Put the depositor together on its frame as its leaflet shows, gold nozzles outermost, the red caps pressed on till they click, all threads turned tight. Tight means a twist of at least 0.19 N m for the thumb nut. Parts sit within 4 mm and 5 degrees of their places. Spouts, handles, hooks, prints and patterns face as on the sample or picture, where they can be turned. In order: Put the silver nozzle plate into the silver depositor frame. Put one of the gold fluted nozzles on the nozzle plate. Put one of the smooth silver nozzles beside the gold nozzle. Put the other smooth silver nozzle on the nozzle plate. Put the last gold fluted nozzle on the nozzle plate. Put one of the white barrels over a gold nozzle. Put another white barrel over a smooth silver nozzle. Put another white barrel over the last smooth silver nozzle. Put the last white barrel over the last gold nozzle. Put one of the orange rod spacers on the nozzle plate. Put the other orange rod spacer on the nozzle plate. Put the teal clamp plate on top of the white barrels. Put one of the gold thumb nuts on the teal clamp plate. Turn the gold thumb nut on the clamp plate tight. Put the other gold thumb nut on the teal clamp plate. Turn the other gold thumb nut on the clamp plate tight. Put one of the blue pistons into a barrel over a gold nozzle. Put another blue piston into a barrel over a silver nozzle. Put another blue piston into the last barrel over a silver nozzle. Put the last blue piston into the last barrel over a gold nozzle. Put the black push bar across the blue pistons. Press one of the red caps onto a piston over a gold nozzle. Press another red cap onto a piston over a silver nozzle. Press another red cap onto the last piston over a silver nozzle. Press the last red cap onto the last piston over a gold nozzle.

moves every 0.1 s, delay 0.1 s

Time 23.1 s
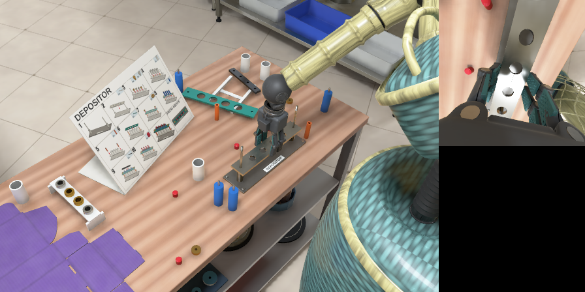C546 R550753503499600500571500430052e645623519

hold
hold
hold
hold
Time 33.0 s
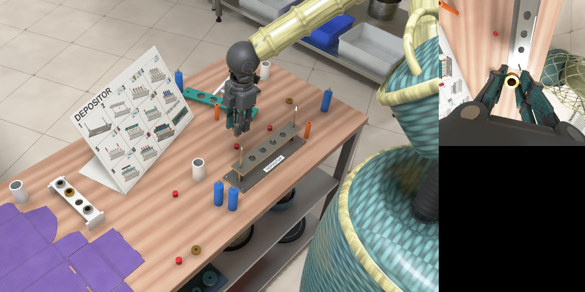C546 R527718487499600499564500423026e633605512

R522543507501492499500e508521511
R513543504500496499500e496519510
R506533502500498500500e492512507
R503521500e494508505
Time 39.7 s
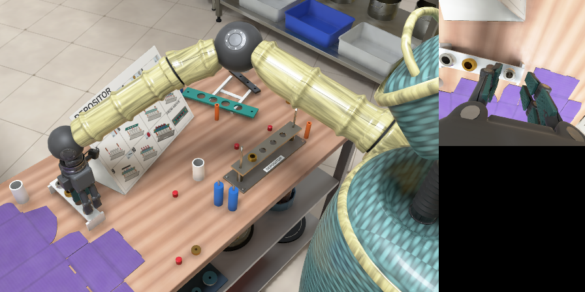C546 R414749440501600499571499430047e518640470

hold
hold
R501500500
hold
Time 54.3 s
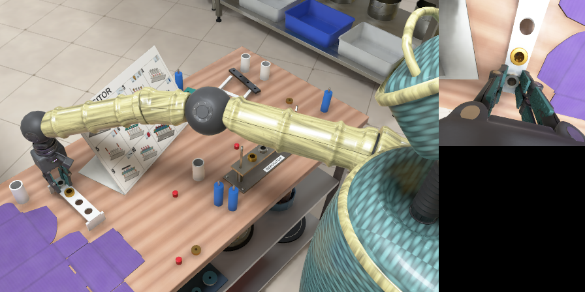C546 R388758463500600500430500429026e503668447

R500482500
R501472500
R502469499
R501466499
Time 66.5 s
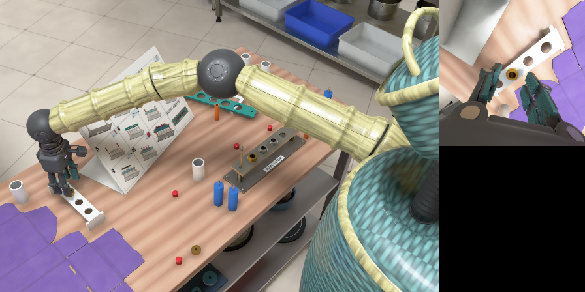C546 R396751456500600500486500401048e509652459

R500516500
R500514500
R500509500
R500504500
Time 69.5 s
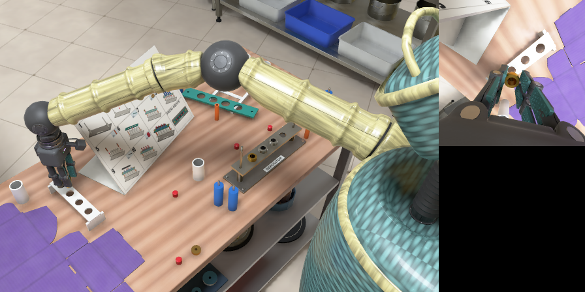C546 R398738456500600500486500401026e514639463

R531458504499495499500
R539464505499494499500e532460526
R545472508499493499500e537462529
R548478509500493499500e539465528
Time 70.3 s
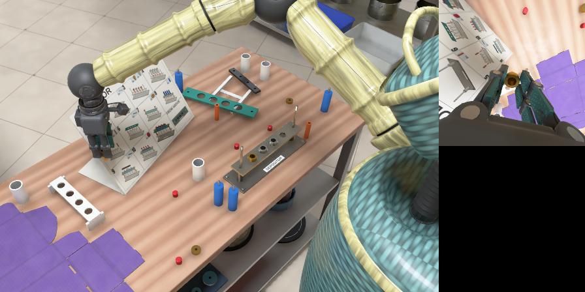C546 R435715461499600500505500400026e546608484

R553501513500492499500
R553502514499491499500
R553505515499491499500
R553506516500492499500e542495523
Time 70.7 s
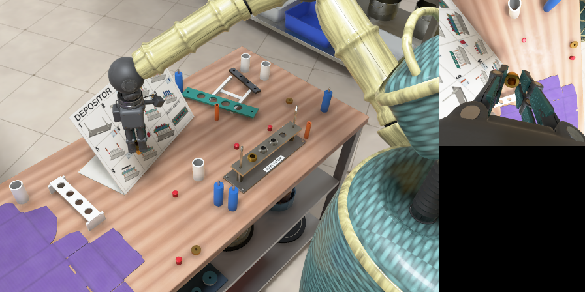C546 R457715467499600500518500402026e565602494

R552508517500492499500e543498523
R551509518500492499500e543500521
R551510519500492499500e543501520
R550509519500492499500e544502518
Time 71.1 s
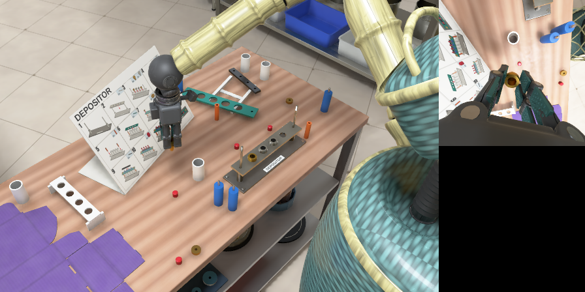C546 R480718474499600500530500405026e585601503

R550510520500491499500e544504517
R549511520500491499500e545506516
R548510521500492499500e546508516
R549511522500492499500e548510514
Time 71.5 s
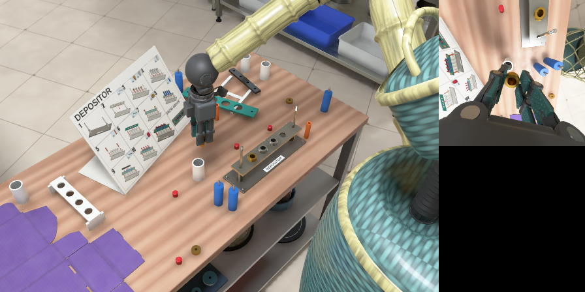C546 R502723483499600500542500409026e605604510

R548511523500492499500e549511512
R548511523500492499500e550513511
R547510524501492499500e551514509
R546510525501492499500e552516507
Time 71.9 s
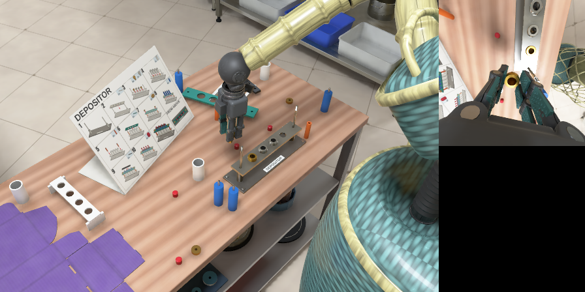C546 R523727493500600500553500415026e628609515

R546511526500492499500e553519505
R545511527500492499500e553520503
R545512527500492499500e554524502
R544512527501493500500
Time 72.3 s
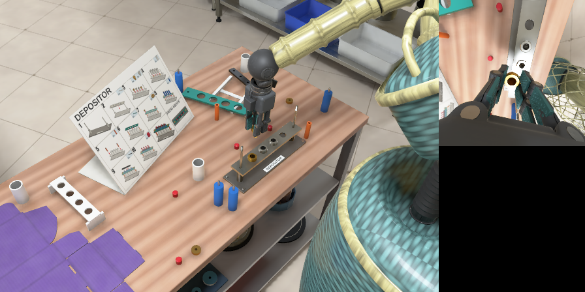C546 R543732504500600499563500422026e652619516

R542513527501493500500
R537512525501493499500
R526510518501495499500e529519496
R516508512e518514498
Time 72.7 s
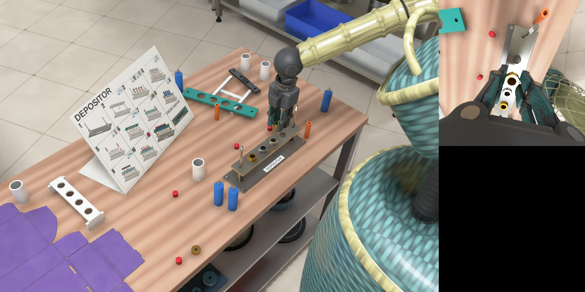C546 R560738515499600500571500429026e671630514

R508505506500499499500e507506499
Re501501500
R500499500
hold
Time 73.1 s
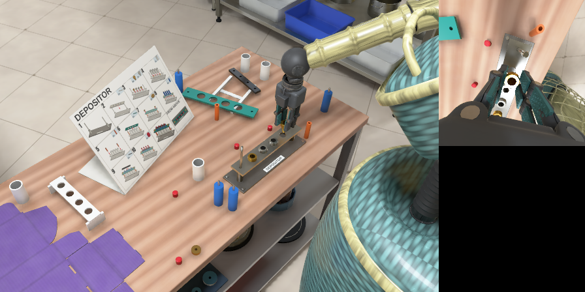C546 R564740517500600500572500430026e673631514

R499500499
R499500499
R499503499501500500500
R499509499
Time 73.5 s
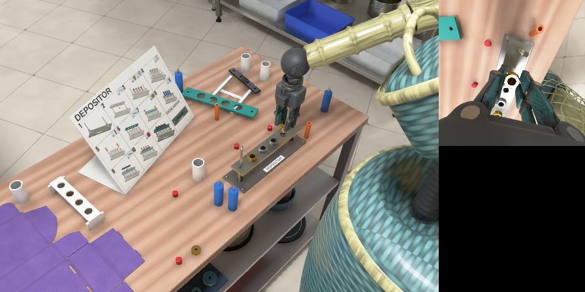C546 R563740517500600500572500430026e673631514

R499512499
R499511500
R500511500
R500515499e494505504
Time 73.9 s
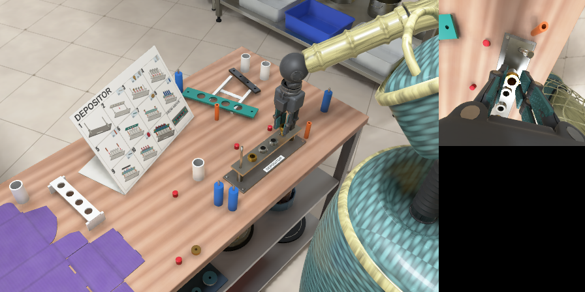C546 R563745517500600500572500430026e670631515

R500516499e494506504
R500514500e494504503
R500508500e496504502
hold
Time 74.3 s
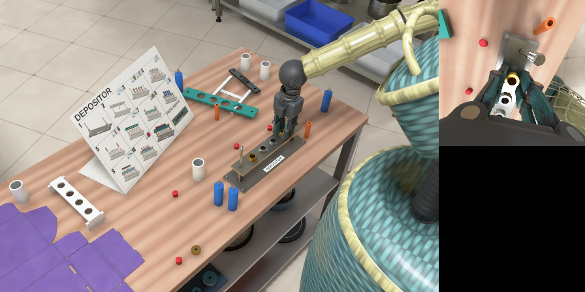C546 R563750517500600501572500430026e668633516

hold
hold
R499498499
R499491499
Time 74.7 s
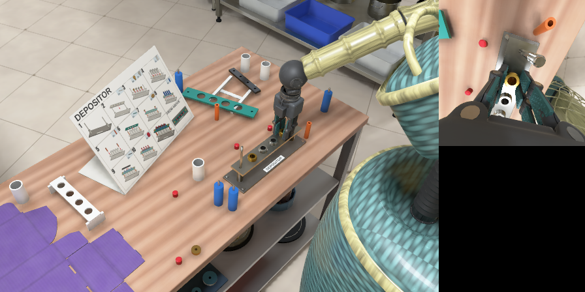C546 R563750517500600501572501430026e668633516

R499482499
R500476498
R501478499e509497495
R501484500e508501497
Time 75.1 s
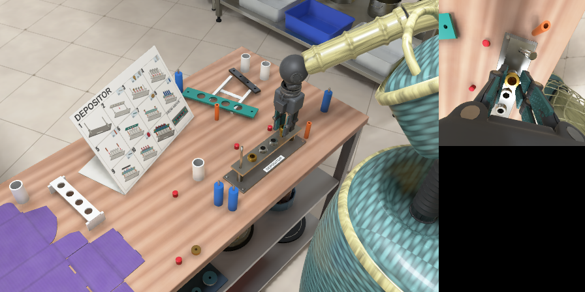C546 R563742517500600501572501430026e672631514

R500492501e504500498
R499497500
R499499499
hold
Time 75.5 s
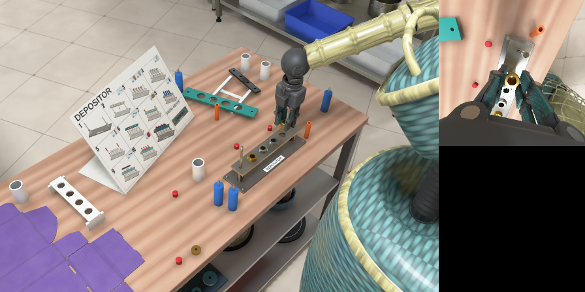C546 R563739517500600501572500430026e673631514

hold
hold
R499502499502500498500
R498505498504500497500
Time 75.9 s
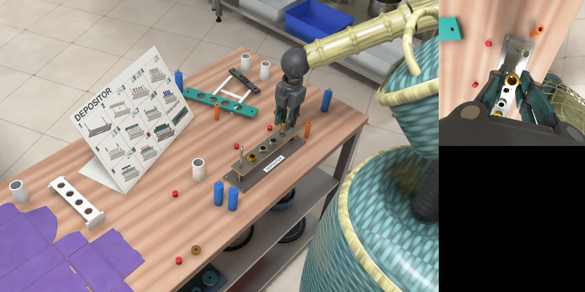C546 R563740517500600501572500430026e672630514

R498509497504500497500
R499511497503500497500
R500511499
R499510500501500500500
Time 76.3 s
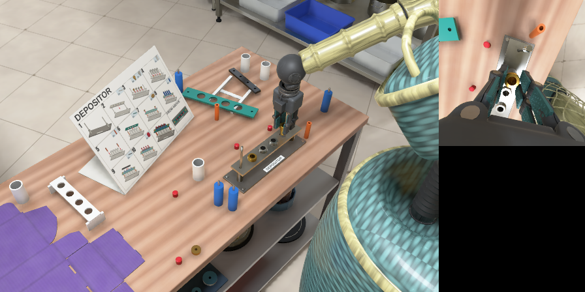C546 R563744516505600506572500430026e665627515

R499513500e496506504
R500517499e494507505
R500516499e494506504
R499511499
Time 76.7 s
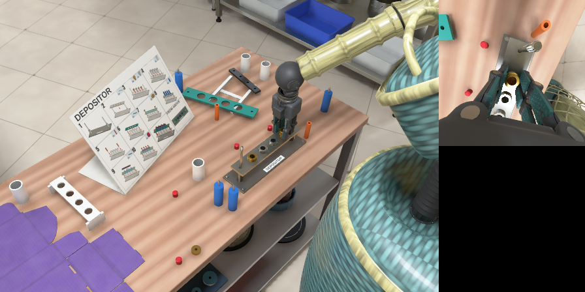C546 R563750516505600507571501430026e662629517

R499508498
hold
hold
hold
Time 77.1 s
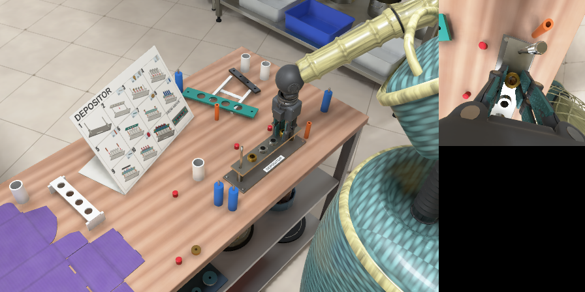C546 R563751517505600507571501430026e662629517

R499503498
R500500499499500500517
hold
hold
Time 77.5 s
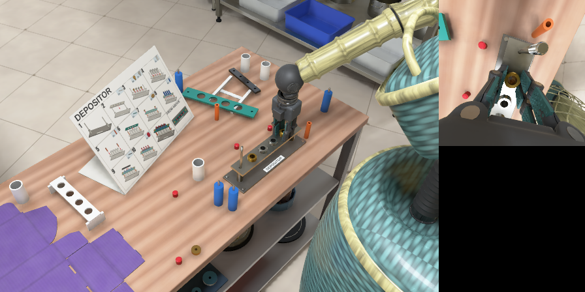C546 R563751516505600506572501430043e662629517

hold
R501499500
hold
hold
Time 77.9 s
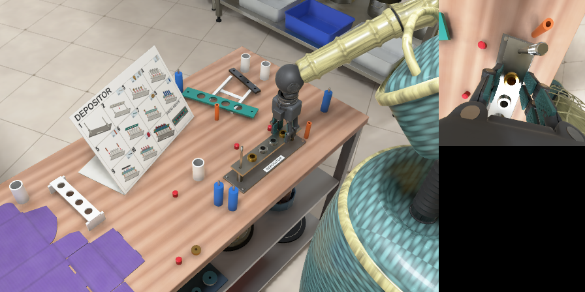C546 R564751517505600506572501430043e663630517

R499500499
hold
hold
hold
R497491500
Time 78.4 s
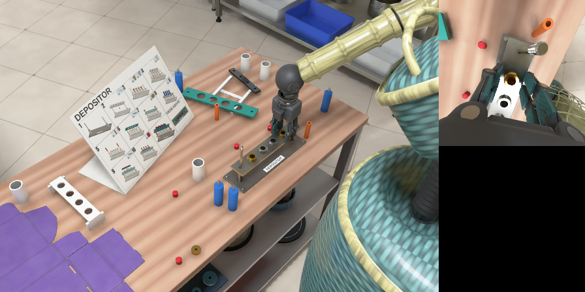C546 R563751516505600506571501430043e663629517

R492483500500500500512
R479479499e486488500
R465480499500500501500
R453485497499500501500
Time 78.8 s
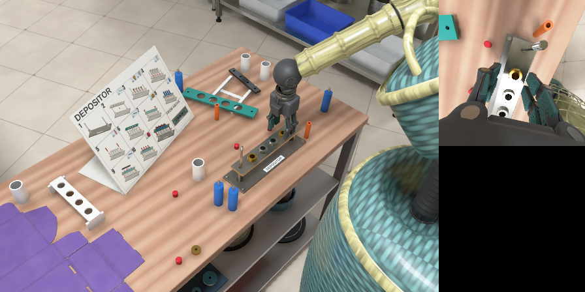C546 R557744517504600506572501430055e656624517

R448491495e447485505
R447495490499500501500e446491505
R449498486498500501500
R450501482498500502500
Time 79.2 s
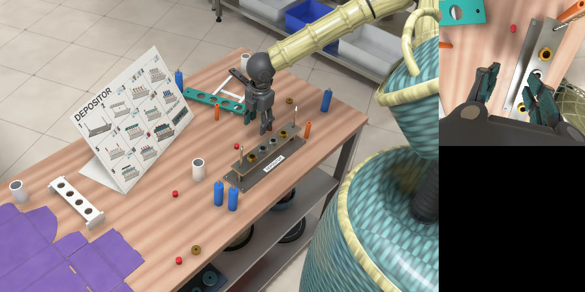C546 R535741514504600504571500430056e632619519

R450503478e449497499
R453503474499500502500e451499497
R456503470e452500495
R458503467499500502500e453500493
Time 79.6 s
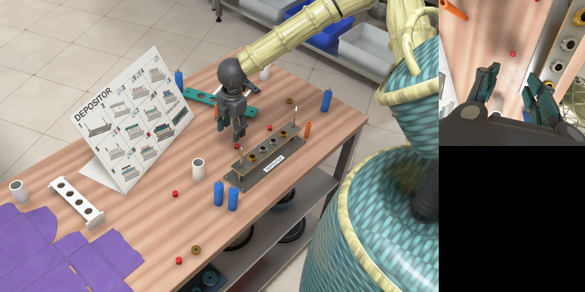C546 R514742504502600502571500430055e610618518

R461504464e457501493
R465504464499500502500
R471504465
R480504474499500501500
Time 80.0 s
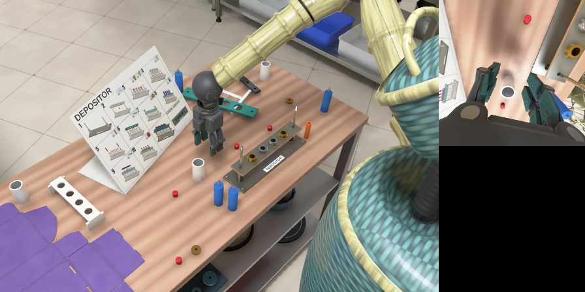C546 R498744489501600501571500430055e591617514

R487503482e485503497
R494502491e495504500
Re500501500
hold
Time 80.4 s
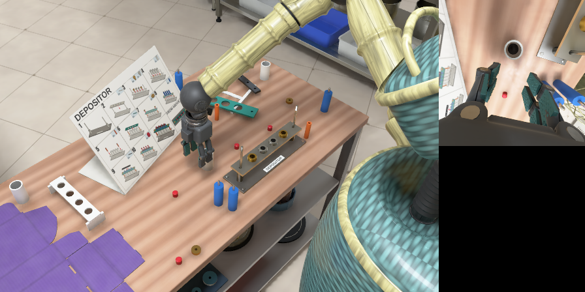C546 R493745482500600501571500430055e587618513

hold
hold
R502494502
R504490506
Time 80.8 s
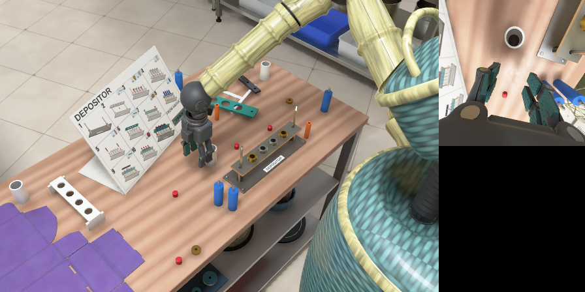C546 R493745483500600500571500430055e587617513

R510492516
R515498525
R518503530e526507511
R517505529e524510511
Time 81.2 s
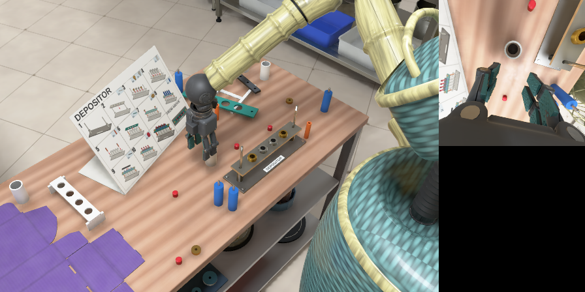C546 R498742491500600500571500430055e597618516

R512506521
R507506512
hold
hold
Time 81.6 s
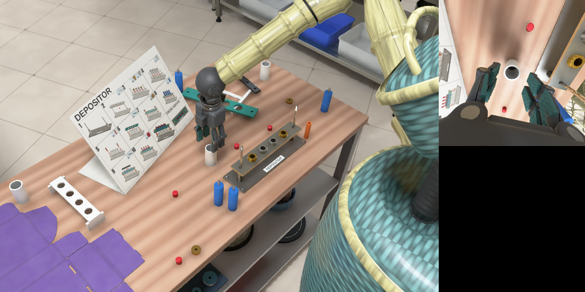C546 R503745499500600500571500430055e601620518

R501499500
hold
R499500499
hold
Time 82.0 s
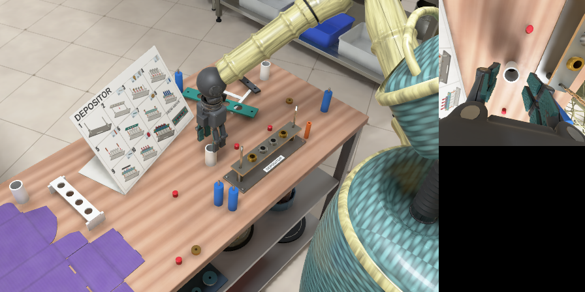C546 R503745499500600500571500430055e601620518

R499504499
R500510500499500500500
R499518500
R499523500e491513503
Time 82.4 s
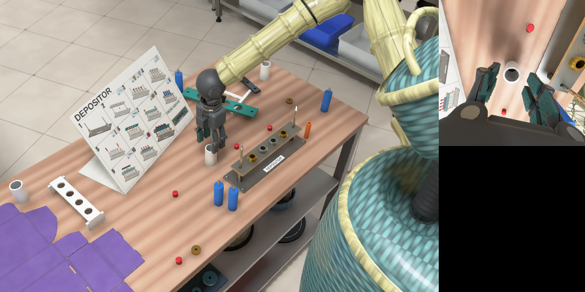C546 R503748499500600500571500430055e599622518

R499522499e492513503
R501515499
R501508500
R500503500
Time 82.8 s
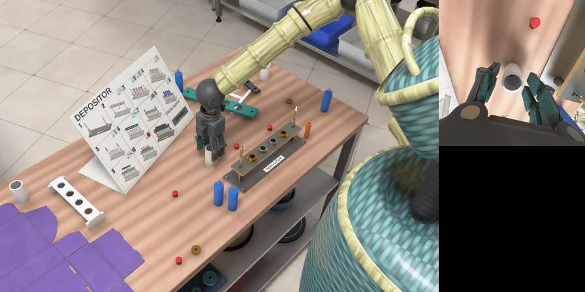C546 R502756499500600499571499430056e597626519

hold
hold
R500499500500500500460
R500499500500500500460
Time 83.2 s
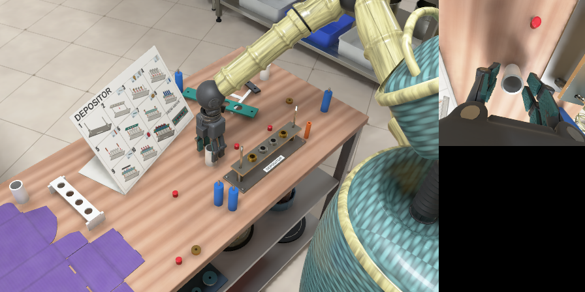C546 R502757499500600499571499430056e597626519

R500500499500500500460
R500500499500500500460
R500500500500500500490
R500500500500500500490
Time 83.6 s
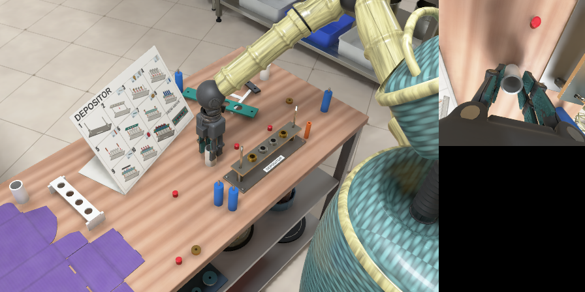C546 R502756499500600499571500430035e597626519

R500500500500500500490
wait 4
R500492499
R500483500
R501476501e512490499
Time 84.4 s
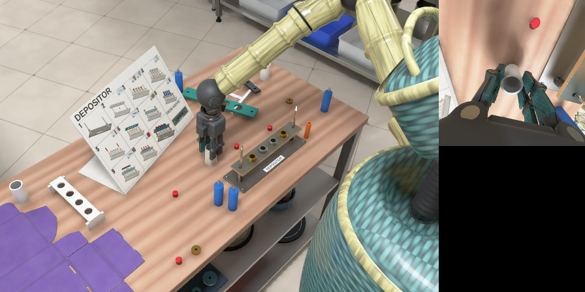C546 R502753499500600499571500430035e598624519

R505474502e517490500
R517475509e527490501
R528477515e539491502
R538479514e548492502
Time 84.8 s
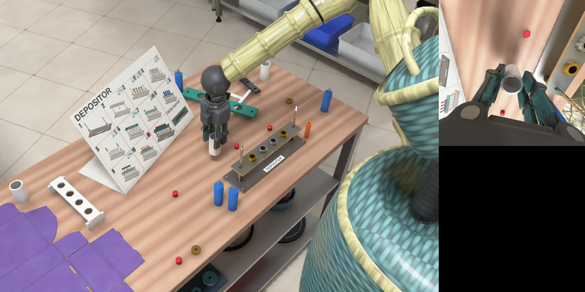C546 R509742503500600500571500430035e610620519

R544479507e551492500
R544479494e549491498
R541480481e543491495
R533483471e531491494
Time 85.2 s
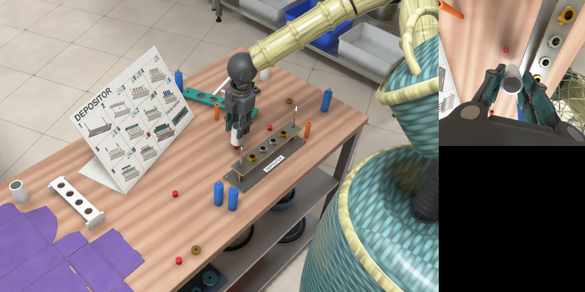C546 R528734501499600500571500430035e632616518

R525487468e520491494
R516491473e510492495
R510496481500500499500e505496498
R504499490
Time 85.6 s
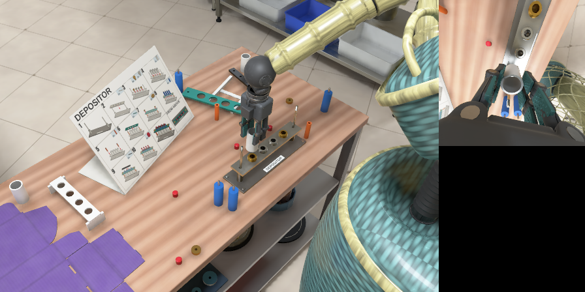C546 R536729490500600500571500430035e638613516

hold
R499500499
hold
hold
hold
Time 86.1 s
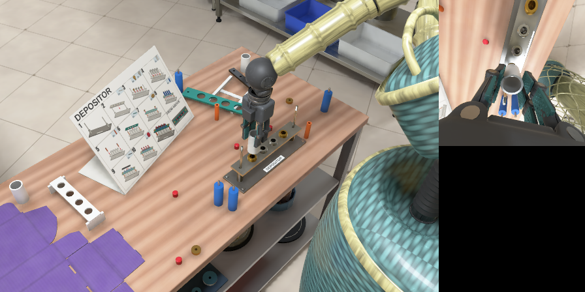C546 R536730489500600500571500430035e638613516

hold
R499499499
hold
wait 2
R500506499
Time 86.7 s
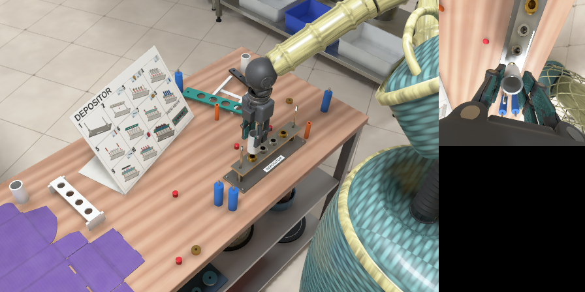C546 R536729489500600500571500430035e638613516

R499512498
R499516499
R499515500
R500512499
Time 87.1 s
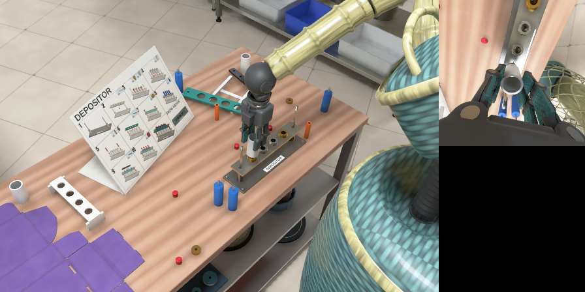C546 R536735489500600500571500430035e634614517

R500509499e496505502
R500508500e497505502
R500507500e497504502
R500504499e498502501
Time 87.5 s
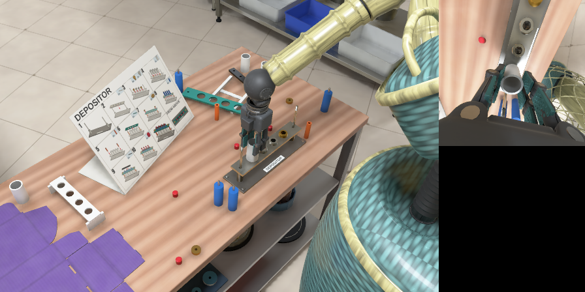C546 R536739489500600500571500430035e633616518

R500501499e499501500
Re500501500
hold
R500500500500500500516
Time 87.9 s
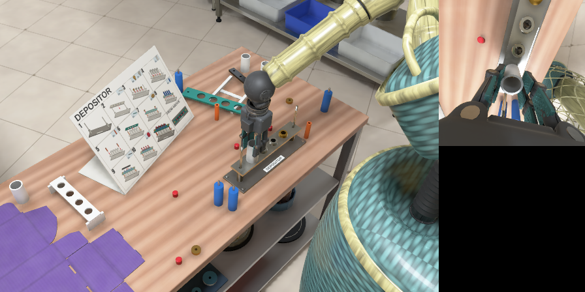C546 R536740489500600500571500430035e633616518

hold
hold
hold
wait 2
R500491499
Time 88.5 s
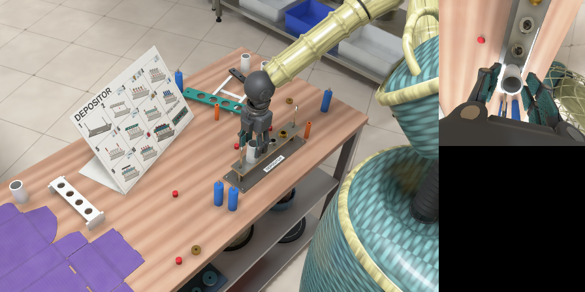C546 R536740489500600500571500430051e633617518

R500482500500500500504
R501477504
R501476511e516496496
R503483526e521503499
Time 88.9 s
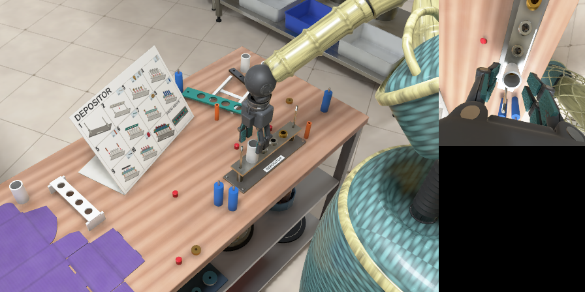C546 R536732490500600500571500430056e638614516

R506491541e523509501
R507498549e521513503
R507501552e518514503
R507503552e514513503
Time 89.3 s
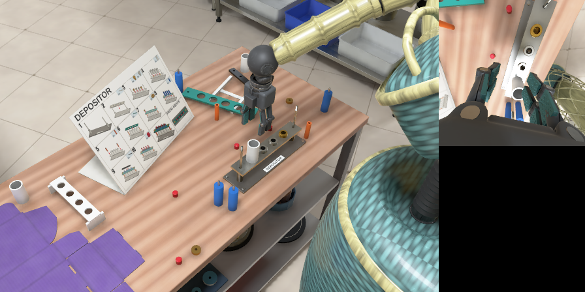C546 R539729508500600499571500430055e648619517

R507504552e511513503
R507506552e507512503
R507507552e504511503
R507506552e502511504
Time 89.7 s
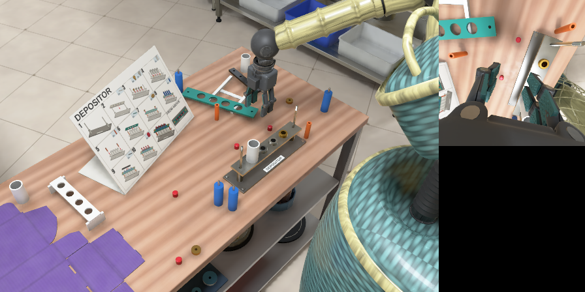C546 R542731531500600499571499430056e651624518

R507507552e500511504
R507507551e497512505
R507507551e495511505
R507507552e492509505
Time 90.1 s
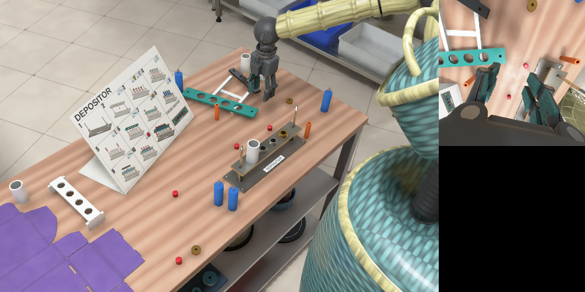C546 R546734554500600499571499430056e651629520

R506508551e489509505
R506508551e487511506
R506508551e485511506
R507507551e483513507
